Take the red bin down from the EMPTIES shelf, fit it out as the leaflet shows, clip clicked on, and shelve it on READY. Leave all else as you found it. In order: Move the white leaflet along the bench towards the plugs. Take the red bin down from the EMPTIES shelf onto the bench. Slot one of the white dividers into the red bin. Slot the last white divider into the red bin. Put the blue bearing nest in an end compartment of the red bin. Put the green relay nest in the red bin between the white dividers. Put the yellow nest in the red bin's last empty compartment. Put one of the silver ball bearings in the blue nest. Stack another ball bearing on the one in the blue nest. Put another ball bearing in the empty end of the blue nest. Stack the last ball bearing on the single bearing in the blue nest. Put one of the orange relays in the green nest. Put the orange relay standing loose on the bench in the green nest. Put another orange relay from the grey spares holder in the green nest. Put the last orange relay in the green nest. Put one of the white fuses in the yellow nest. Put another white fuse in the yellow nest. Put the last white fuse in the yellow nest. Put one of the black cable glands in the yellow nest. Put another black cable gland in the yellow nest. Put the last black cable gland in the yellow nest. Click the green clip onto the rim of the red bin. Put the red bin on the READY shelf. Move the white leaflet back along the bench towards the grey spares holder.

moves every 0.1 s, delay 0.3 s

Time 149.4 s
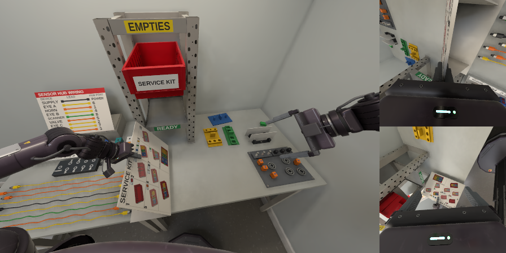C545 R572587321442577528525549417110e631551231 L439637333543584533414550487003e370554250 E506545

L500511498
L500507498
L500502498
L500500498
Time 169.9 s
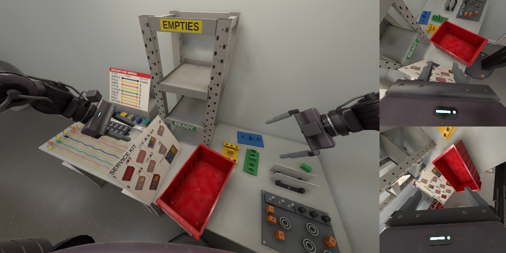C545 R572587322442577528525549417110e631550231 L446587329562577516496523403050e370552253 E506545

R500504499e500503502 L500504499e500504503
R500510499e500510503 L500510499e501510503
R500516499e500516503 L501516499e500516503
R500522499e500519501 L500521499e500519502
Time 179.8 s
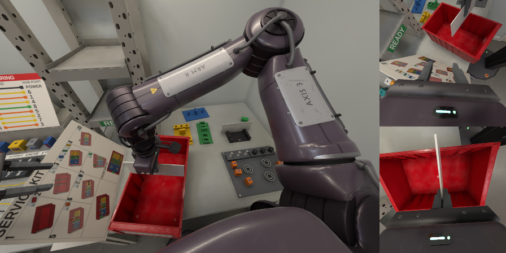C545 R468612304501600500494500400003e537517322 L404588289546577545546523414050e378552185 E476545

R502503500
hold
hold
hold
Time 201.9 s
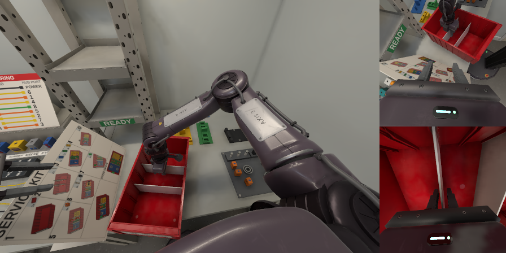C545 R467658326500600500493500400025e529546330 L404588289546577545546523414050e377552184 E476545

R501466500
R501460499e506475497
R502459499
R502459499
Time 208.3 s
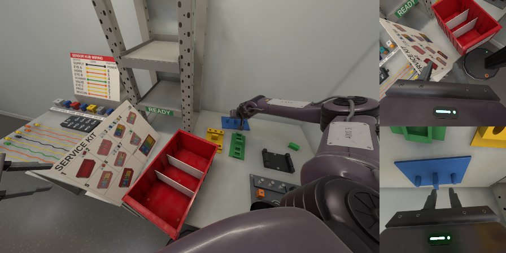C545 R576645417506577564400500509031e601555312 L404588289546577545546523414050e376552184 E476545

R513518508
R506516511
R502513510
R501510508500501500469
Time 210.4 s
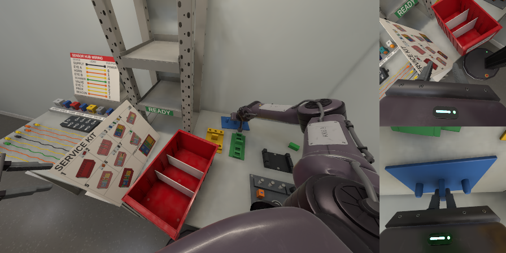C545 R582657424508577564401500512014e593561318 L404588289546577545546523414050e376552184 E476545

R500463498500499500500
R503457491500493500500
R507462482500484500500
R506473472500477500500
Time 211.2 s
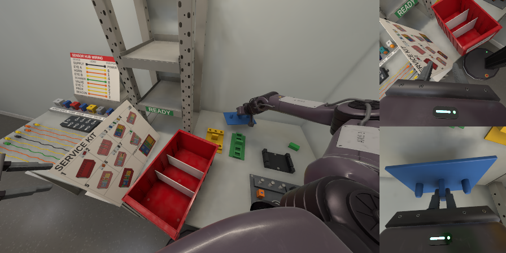C545 R584638417494577564400500490014e607554306 L404588289546577545546523414050e377552184 E476545

R484497453500471500500
R483498451500473501500 L499500498
R482500450499474501500
R482500451499475500500
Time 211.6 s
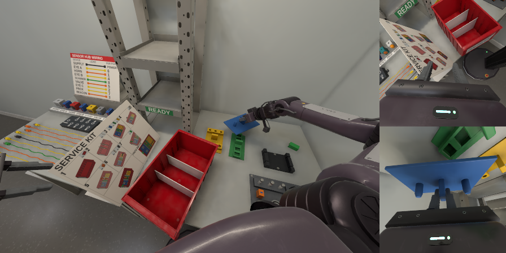C545 R580636399468577556414501449014e616556290 L404588289546577545546523414050e376552184 E476545

R482501451500477500500e505503482
R481503451500478500500e504504483
R481503452500480500500e504501486
R482503452500482500500e504499486
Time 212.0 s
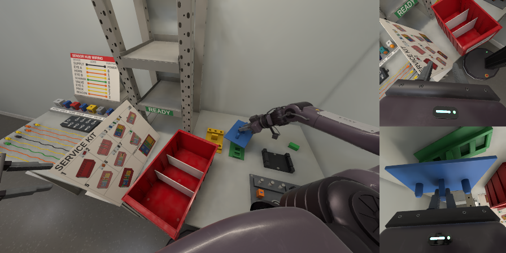C545 R572636379449577539440500420014e620557280 L404588289546577545546523414050e376552184 E476545

R482504452499483501500e503500487
R482505453499486501500e503500486
R481504454500488500500e503499484
R481505455500491500500e502500481
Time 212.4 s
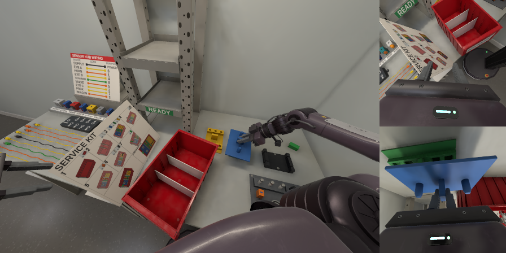C545 R564638358440577522467501406014e622558272 L404588289546577545546523414050e376552184 E476545

R482506455500493500500
R482506456500496500500
R482506457
R481507458
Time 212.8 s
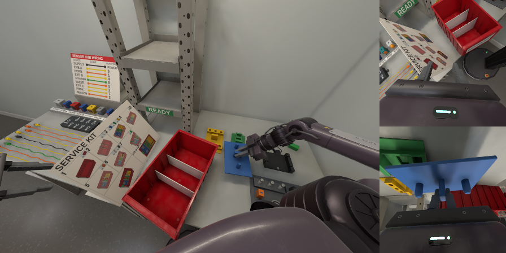C545 R556640338437577510485500401014e624558264 L404588289546577545546523414050e376552185 E476545

R481508458e499498478
R482509458e499500479
R482510458e498497481
R482514460e498498487
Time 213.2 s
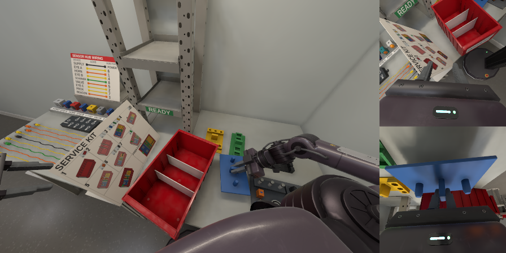C545 R548644319437577508488500401014e624557254 L404588289546577545546523414050e376552185 E476545

R483517463e499500494
R489517474e500501501
R495516487e501502510
R500511495e502499515
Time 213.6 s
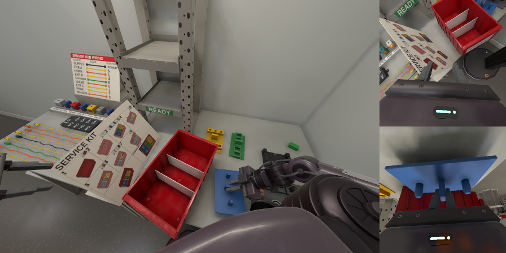C545 R539649301437577508488500401014e623556245 L404588289546577545546523414050e376552185 E476545

R501506499e502496514
hold
R501500499
hold
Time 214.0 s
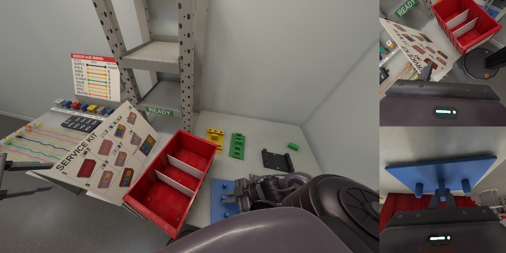C545 R536657294436577508488500401014e623556248 L404588289546577545546523414050e376552185 E476545

hold
R501501499500500500517
hold
hold
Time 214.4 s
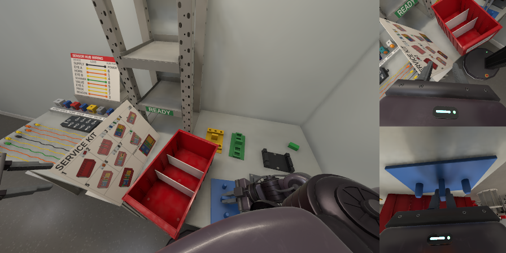C545 R536657294436577508488500401014e624555250 L404588289546577545546523414050e376552185 E476545

hold
hold
hold
R501499499
R506493499
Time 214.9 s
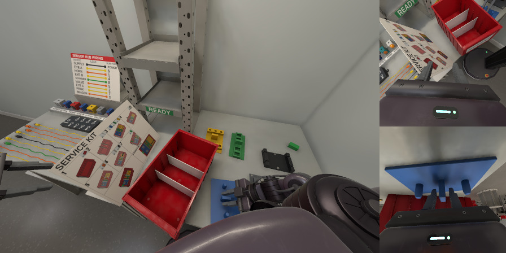C545 R536657294436577508488500401031e624555250 L404588289546577545546523414050e376552185 E476545

R512485498
R512485497
R508490497
R504496499
hold
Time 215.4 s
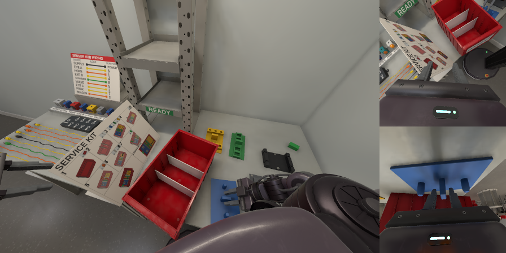C545 R539654294436577508488500401031e623552246 L404588289546577545546523414050e376552185 E476545

hold
hold
hold
hold
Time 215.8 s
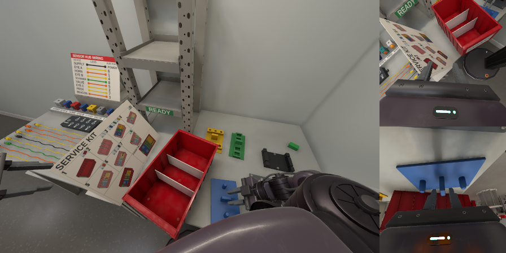C545 R541651294436577508488500401031e622550243 L404588289546577545546523414050e376552185 E476545

R501498499 L501498499
R501493499e500495500 L501493499e500494501
R500486499e500488501 L500486499e500486501
R500480499e500482500 L500480499e500481501
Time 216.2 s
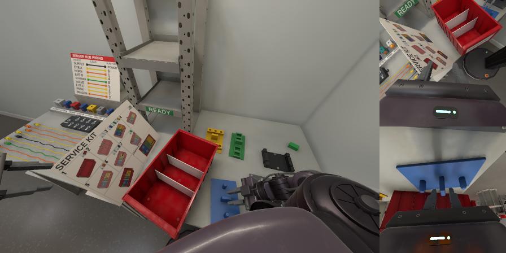C545 R541651294436577508488500401031e622550243 L404588289546577545546523414050e376552185 E476545

R500475499e499478498 L501475499e499479502
R501475499e500478499 L501475499e499479502
R501477500e500479500 L501477499e500479501
R501480500e500481501 L501480499e500480500
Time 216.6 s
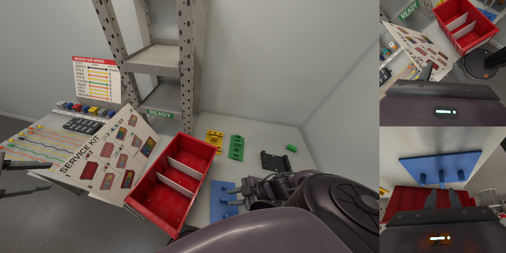C545 R541650293436577508488500401031e622551242 L404587289546577545546523414050e376553185 E476545

R500480499e500481501 L501480499e500480500
R500481499e500481502 L500480499e500480500
R501480499e500481501 L500480499e500480500
R501481499e500481502 L501481499e500480500
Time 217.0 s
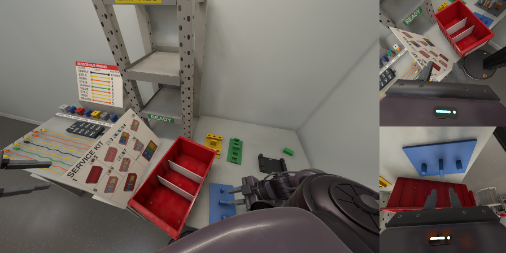C545 R541650294436577508488500401031e622551241 L404586289546577545546523414050e376553186 E476545

R500486499e501484505 L501486499e500481499
Le500489499
L501498499
R501499499
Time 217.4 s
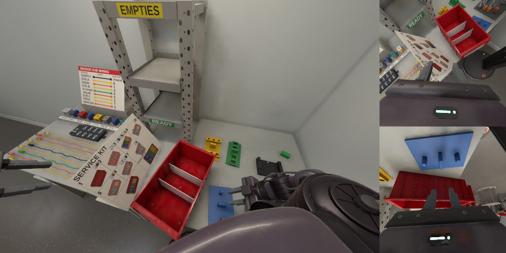C545 R541650293436577508488500401031e622551242 L404587290546577545546523414050e376553186 E476545

L500498499
hold
R500498501
R495490518
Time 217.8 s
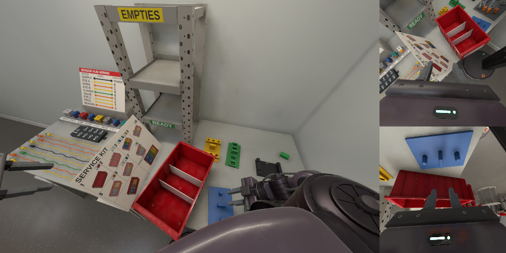C545 R541651294436577508488500401031e622550243 L404588289546577545546523414050e376552185 E476545

R488480537e505511525
R477476543e506516537
R468477542e503514549
R463477538e499512554
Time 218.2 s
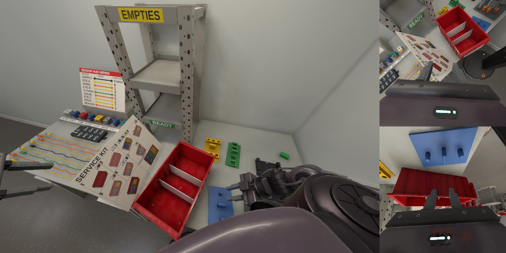C545 R539648299436577508488500401031e623551245 L404588290546577545546523414050e376553186 E476545

R462477536e494507557
R464479531e490502555
R468482526
R477487518
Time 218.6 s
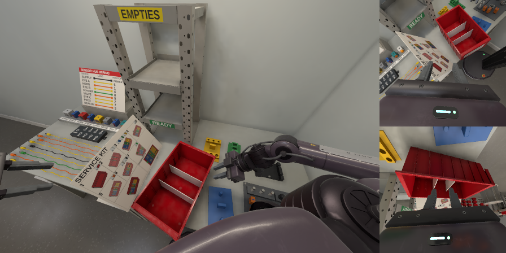C545 R525638317436577507488500401031e624557264 L404588289546577545546523414050e376552185 E476545

R486492510
R494496504
hold
R501499499
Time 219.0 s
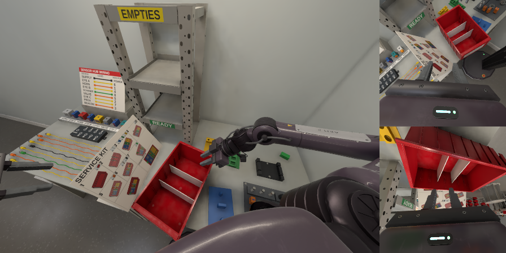C545 R512632328436577507488500401031e619557285 L404588289546577545546523414050e377552184 E476545

R501499499
hold
hold
hold
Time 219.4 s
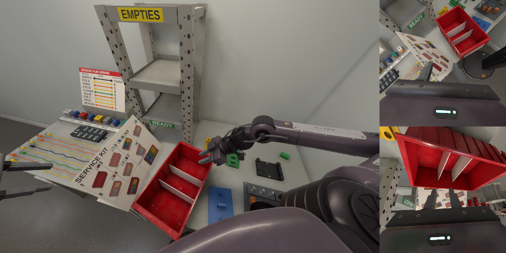C545 R511631329436577508488500401031e618557287 L404588289546577545546523414050e376552185 E476545

R501500499
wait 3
B497502498
B487507490
B473514479
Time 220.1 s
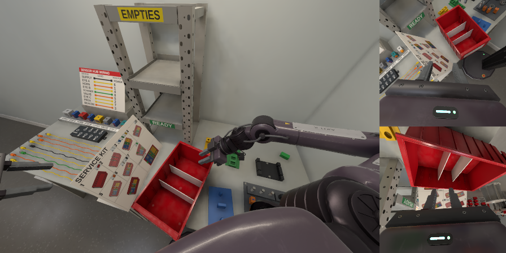C545 R511631329436577508488500401031e618557287 L404588289546577545546523414050e376552185 E476545

B462520471
B457523467
B459522468
B467517475
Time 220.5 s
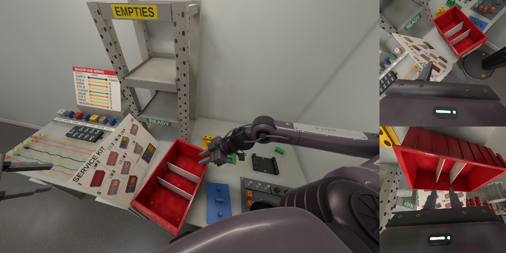C545 R512632327436577507488499401031e618556287 L404588288546577544546522414050e378552181 E476545

B480511485
hold
hold
hold
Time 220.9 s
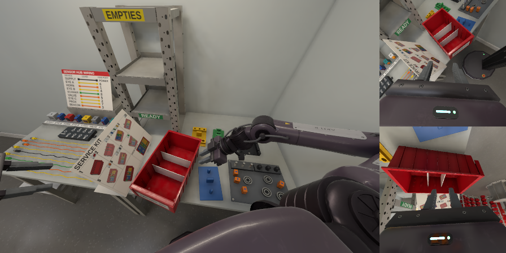C544 R511630330436576509488501401031e617557293 L403587290546576546546523415050e376553189 E476545

hold
hold
hold
hold
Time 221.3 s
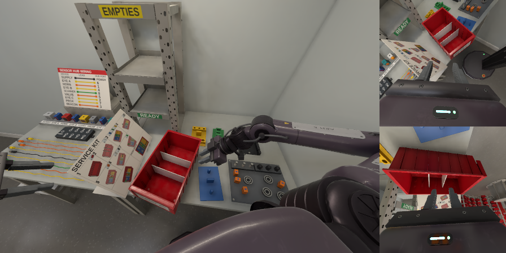C545 R511632328436577507488500401031e619556285 L404588289546577544546522414050e377552183 E476545

hold
hold
hold
R501500499 L501500498
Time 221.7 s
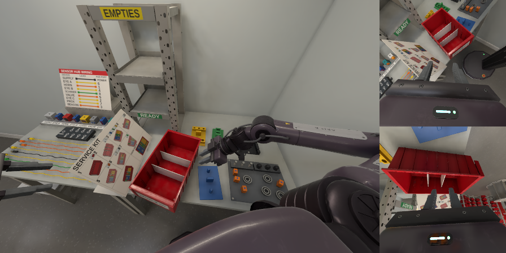C545 R511631329436576508488500401031e618557288 L404588289546576545546523414050e376552186 E476545

R502504497e500506501 L501504496e500506500
R501512497e500514501 L501512497e499514502
R500520498e499520502 L501519499e499520502
R500525500e498521504 L500525500e499521501
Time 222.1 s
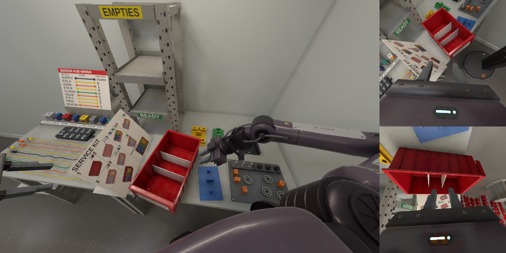C545 R511631328436577508488500401031e618556287 L404588289546577545546523414050e377552184 E476545

R500525501e498520504 L500526500e500521500
R501522500e499520502 L501522499e500520501
R502518499e500520500 L502518498e499520502
R501518498e500520500 L501518498e499520502
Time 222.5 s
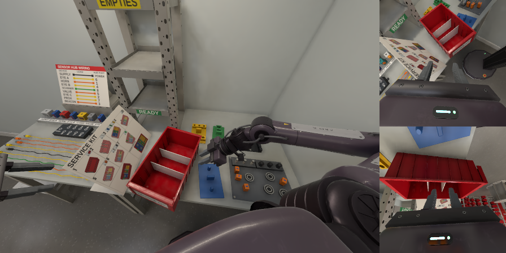C545 R511633329436577508488500401031e618556288 L404589289546577545546523414050e377551184 E476545

R501519498e499520502 L501519498e499520502
R500520500e499519502 L501520499e499520502
R500519499e499520502 L500519500e499520502
R500514499e500520499 L500514500e499519503
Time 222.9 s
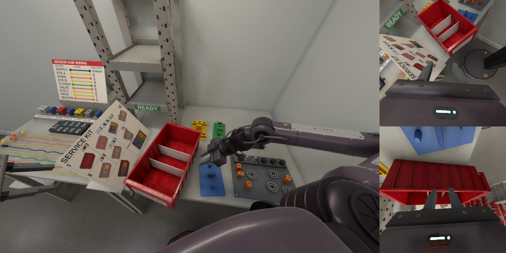C545 R511633329436576508488500401031e618556288 L404589289546577545546523414050e377551184 E476545

R501507499e500514499 L501506499e499513503
hold
hold
hold
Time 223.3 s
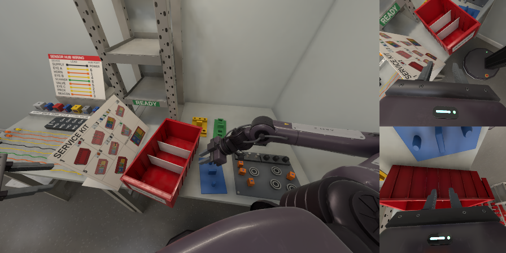C545 R511632328436577508488500401031e618556287 L404588289546577545546522414050e377552184 E476545

L500501499
R501500499500500500509
R508506498500498491500
R518513496500496478500
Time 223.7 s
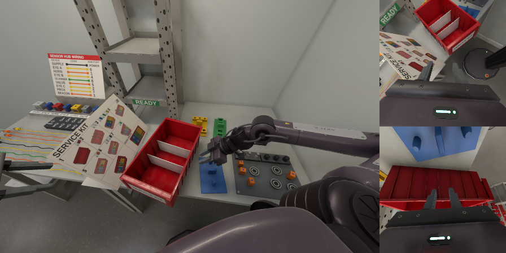C545 R511631329436577508488500401031e618557287 L404588289546577545546523414050e376552185 E476545

R524516496499495471500
R528518496499495469500
R527516496499495472500
R523512496498495476500
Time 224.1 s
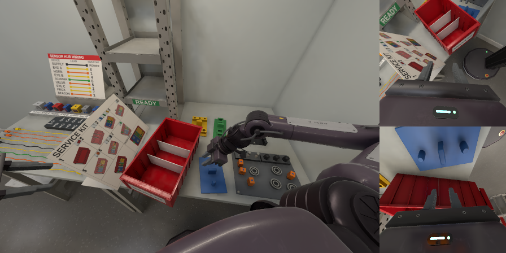C545 R516635328453588505492502400031e616556293 L404588289546577545546523414050e376552185 E476545

R517508496498497481500
R511504497499498488500
R506502499500499493500
R503501499500499496500
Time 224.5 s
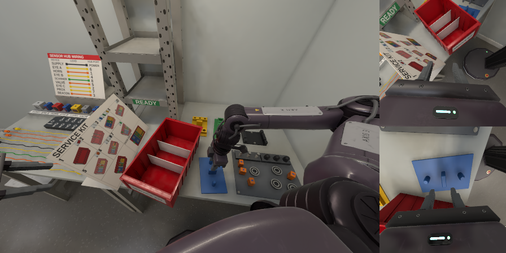C545 R527641326490600501500501400040e604552309 L404588289546577545546523414050e377552184 E476545

hold
hold
R500512498
R498525498500501500500e490504508
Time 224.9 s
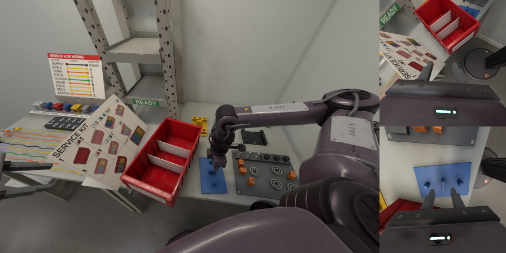C545 R529642326500600500502500400040e598551315 L404588289546577545546523414050e377552184 E476545

R499526498
R500521499
R501518499
R501515499500500500460
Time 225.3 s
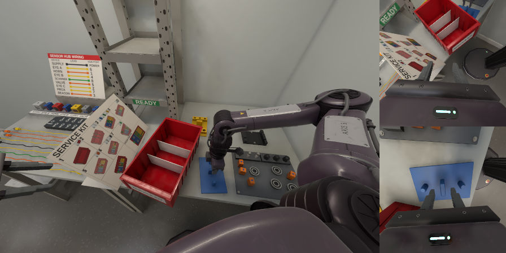C545 R528649325501600500501500400040e596552317 L404588289546577545546523414050e377552185 E476545

R501511499
R500506499
hold
R501500499
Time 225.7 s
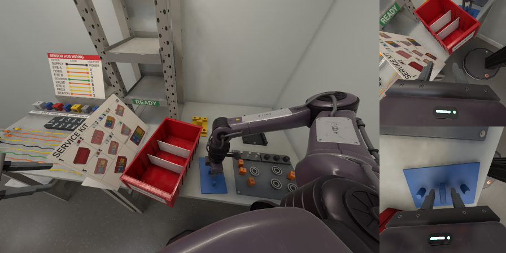C545 R528657325501600500501500400040e594555318 L404588289546577545546523414050e377552184 E476545

hold
hold
hold
hold
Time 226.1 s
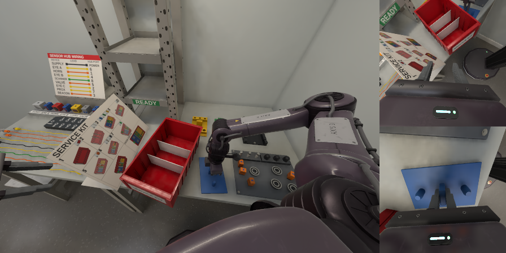C545 R528658325501600500501500400014e593556319 L404588289546577545546523414050e377552184 E476545

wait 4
R501479499
R501457500
R501448500
R502447501e508479493
R503445506e505470493
R501445509500499500500e501463493
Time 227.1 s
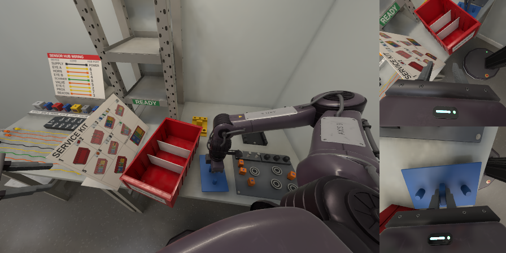C545 R528649325500600500501500400014e596553316 L404588289546577545546523414050e377552184 E476545

R489447507500496500500e489458499
R475452503500492500500e475456506
R460464498500484500500e460452510
R450478493500478500500e450458513
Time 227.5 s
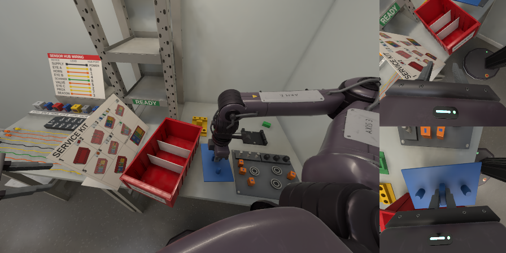C545 R529626328500600500502500400014e599541313 L404588289546577545546523414050e377552184 E476545

R446489490500475500500e445472515
R444497488500473501500e444483515
R445502487500472501500e443489512
R446506487500471501500e442493509
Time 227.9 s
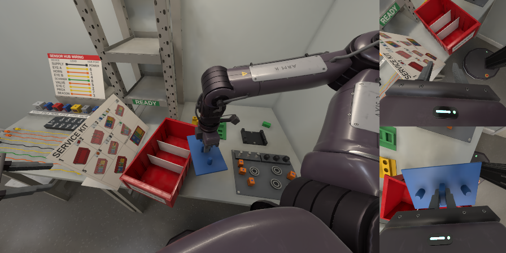C545 R513610327501600500524500403014e583522317 L404588289546577545546523414050e377552185 E476545

R446510486500471501500e442502508
R448512486500471501500
R455513488500472501500
R465512491500476501500
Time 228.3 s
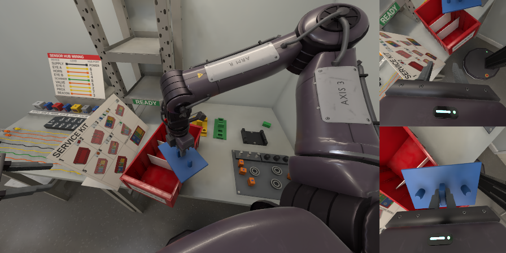C545 R488611322501600500563499422014e558516322 L404588289546577545546523414050e377552184 E476545

R479509494500483501500
R490505497500489501500
R497502499500494501500
R500500499
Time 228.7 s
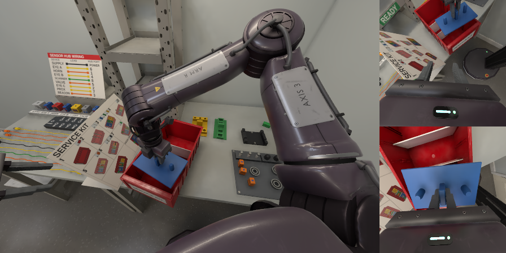C545 R468617317501600499589499455014e537518322 L404588289546577545546523414050e378552184 E476545

hold
hold
R500511500500499500500
R500523500
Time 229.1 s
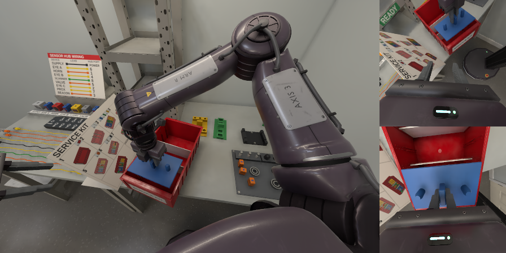C545 R464619316500600499594500465014e533519322 L404588289546577545546523414050e377552184 E476545

R501527500
R502527500e490513503
R502528500
R502528499
